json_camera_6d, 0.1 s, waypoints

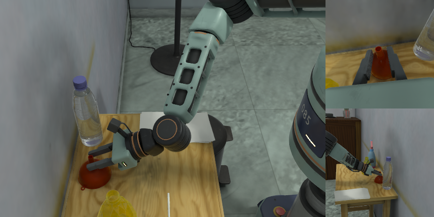R -188 133 857, -91 32 25, -5 -70 72, 30. Camera 748, 0 -72 -69
{"arm": {"position": [-0.188, 0.133, 0.857], "rotation": [-0.406, -0.642, -0.650, -0.048, -0.696, 0.717], "gripper": 0.030}}

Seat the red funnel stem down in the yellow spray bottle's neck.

{"arm": {"position": [-0.193, 0.136, 0.860], "rotation": [-0.400, -0.644, -0.652, -0.054, -0.694, 0.718], "gripper": 0.014}}
